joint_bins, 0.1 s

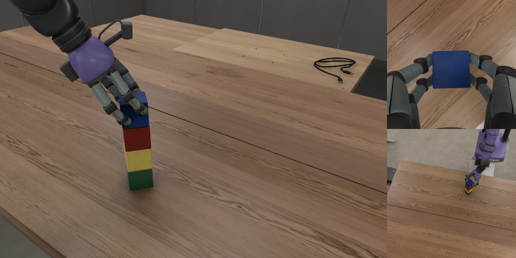R joints -4 16 -7 128 122 -21 2, 522 -97 187, 39 -35 -85, -66 -75 0, 45, tips 18 -31 146, 18 30 146, -18 30 146, -18 -31 146. Torso joints 489. Camera 127 -508 480, 70 48 -52, 57 -82 1

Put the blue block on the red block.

128 128 128 128 128 128 128 63 128 122 130 128 136 130 128 136 130 128 119 130 128
